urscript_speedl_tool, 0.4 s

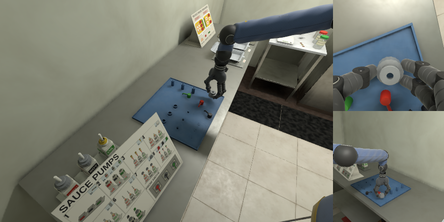R 297 667 767, 0 100 0, 57 0 -82, 38, tips 0 -30 176, 15 30 178, -15 30 178. Base. Camera 729, 0 74 67, 100 -1 0

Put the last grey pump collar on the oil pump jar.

speedl(in_tool([-0.240, -0.003, -0.085, 0.00, 0.00, -0.81]), a=5)
rq_move(216)
set_thumb([0.000, 0.000, 0.000])
set_index([0.000, 0.000, 0.000])
set_middle([0.000, 0.000, 0.000])
set_base([0.000, 0.000, 0.000])
